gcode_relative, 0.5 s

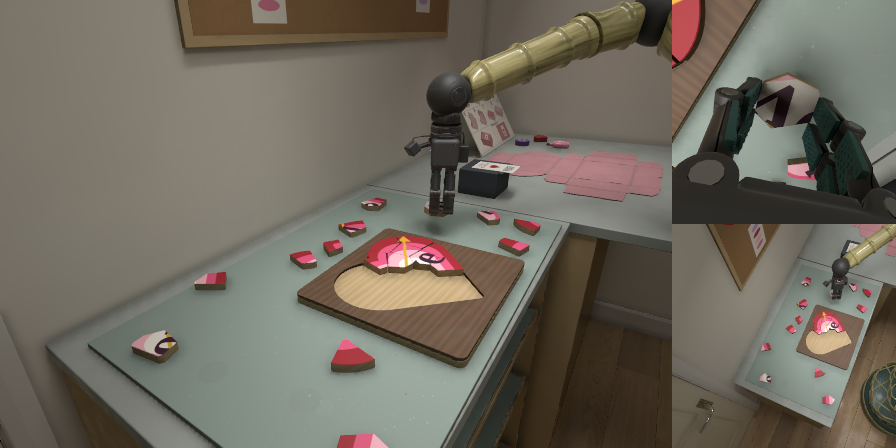R 655 -323 82, 1 -1 -100, 30 -95 2, 55. Camera 409 546 417, 47 -78 -40, -86 -50 -4

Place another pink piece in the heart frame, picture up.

G91 G1 X-9.4 Y67.6 Z1.5 A-1.3 B1.5 C51.2 S45.2
